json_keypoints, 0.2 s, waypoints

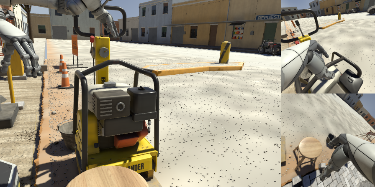R 654 -64 926, 0 0 -100, 100 0 0, 104, tips 9 -10 133, 25 112 135, 7 113 135, -11 113 131. L 667 511 1039, 39 27 -88, 37 -92 -11, 37, tips 12 -13 134, 16 -85 135, 6 -47 80, -11 -43 71. Camera 1203 -503 1032, -34 90 -26, 93 36 3
{"right": {"points": [654.7, -63.4, 1046.3, 592.6, -63.7, 926.4, 716.3, -63.7, 926.2], "thumb": [8.8, -9.9, 133.1], "index": [24.9, 112.2, 134.9], "middle": [6.5, 112.7, 135.3], "ring": [-11.4, 113.1, 131.4]}, "left": {"points": [619.9, 479.1, 1144.8, 677.8, 484.5, 1036.0, 656.7, 537.3, 1042.5], "thumb": [12.4, -12.8, 134.0], "index": [16.4, -85.5, 135.5], "middle": [6.2, -47.0, 79.9], "ring": [-10.9, -43.4, 71.4]}}

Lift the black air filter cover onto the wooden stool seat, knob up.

{"right": {"points": [654.2, -63.5, 1046.5, 592.2, -63.7, 926.6, 715.9, -63.7, 926.4]}, "left": {"points": [643.7, 479.1, 1155.0, 705.3, 492.2, 1048.8, 675.0, 541.5, 1053.2], "thumb": [12.4, -13.8, 134.0], "index": [15.4, -85.5, 135.5], "middle": [7.0, -47.0, 80.3], "ring": [-10.9, -43.3, 70.8]}}
